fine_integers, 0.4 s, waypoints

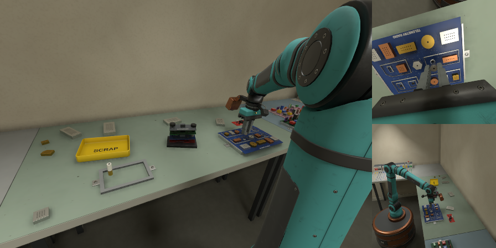R 431 -472 66, 0 1 -100, 21 98 1, 17. Base. Camera 80 244 436, 67 -60 -44, -64 -77 8
43053,-47232,6578,-3386,-31194,-179,1722,0,0,0

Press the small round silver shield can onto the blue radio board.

43000,-47785,5248,-3362,-31198,-91,5,-2,-11,-2
